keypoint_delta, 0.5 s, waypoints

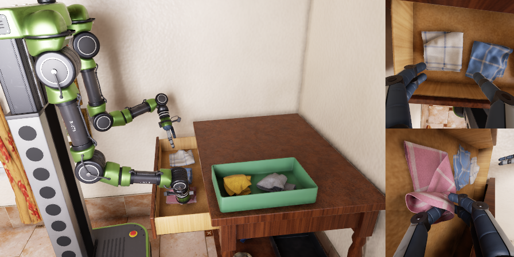R -83 870 1121, 3 53 85, -7 -85 53, 0, tips 0 -4 146, 12 6 147, -12 4 147. L -158 780 1466, 21 98 2, 8 0 -100, 90, tips 0 54 146, 12 -53 147, -12 -52 147. Base. Camera 1542, -2 43 90, 100 5 0

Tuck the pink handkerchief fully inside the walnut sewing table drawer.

R494428570482547452483554461t500532478i500473484m500474485 L500500500500500496500500505t500500500i500500500m500500500
